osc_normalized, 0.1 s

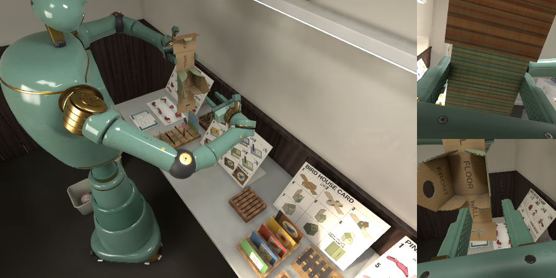R 494 -162 1356, -11 99 0, 98 11 14, 38. L 439 -11 1463, 0 -98 18, -100 -1 -2, 81. Base. Camera 59 -878 1981, 36 59 -72, 89 -46 6

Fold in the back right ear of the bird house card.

[-0.009, 0.089, 0.001, 0.005, 0.025, 0.000, 0.31, 0.000, 0.000, 0.000, 0.000, 0.000, 0.000, -0.28, 0.000, 0.000, 0.000]
